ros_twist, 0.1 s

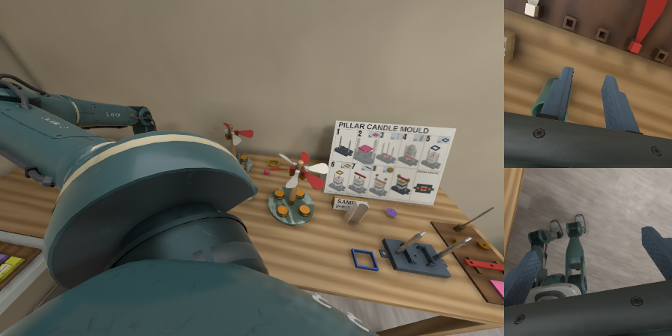R 411 -301 1296, 0 0 -100, 0 -100 0, 110. L 9 695 926, 2 -1 -100, -84 53 -2, 32. Base. Head 61 41. Camera 70 74 1361, 37 66 -65, 87 -49 0

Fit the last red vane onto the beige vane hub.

right_twist: {linear: {x: 0.000, y: 0.000, z: 0.000}, angular: {x: 0.00, y: 0.00, z: 0.00}}
right_gripper: {position: 0.110}
left_twist: {linear: {x: -0.189, y: 0.012, z: -0.114}, angular: {x: 0.05, y: 0.00, z: -0.10}}
left_gripper: {position: 0.032}
cmd_vel: {linear: {x: 0.000, y: 0.000}, angular: {z: 0.00}}
head: {pan: 0.00, tilt: 0.00}
